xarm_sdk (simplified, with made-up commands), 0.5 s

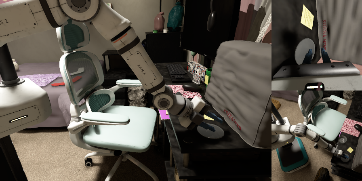R 555 629 32, 61 60 -52, 36 37 86, 31. Camera 731 73 390, -67 63 -38, 70 71 -4
arm.set_servo_cartesian([555.0, 629.1, 32.2, 121.2, 0.3, 134.9])
arm.set_gripper_position(239)

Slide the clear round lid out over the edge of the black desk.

arm.set_servo_cartesian([555.7, 629.9, 32.0, 121.5, 0.4, 134.9])
arm.set_gripper_position(251)
